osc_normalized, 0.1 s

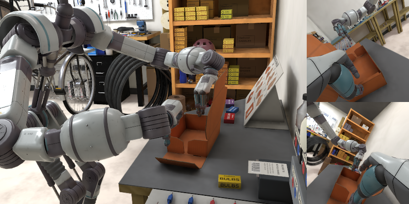R 672 -204 158, -7 58 -81, 13 81 57, 73, tips 21 -5 153, 21 122 155, 8 54 93. L 698 119 96, -1 -12 -99, 2 99 -12, 10, tips 21 -37 152, 23 -80 154, 9 -54 92. Base. Camera 993 -1143 591, -36 87 -32, 93 37 -6

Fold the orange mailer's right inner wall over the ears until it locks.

[0.002, -0.013, -0.010, 0.007, -0.008, 0.007, -0.03, 0.000, 0.000, 0.000, -0.002, -0.023, 0.002, 0.000, 0.000, 0.000, -0.002, -0.033, 0.019, 0.008, 0.005, 0.090, 0.48, 0.000, 0.040, 0.001, -0.005, -0.038, 0.001, 0.000, 0.000, 0.000, 0.000, 0.000, 0.000]
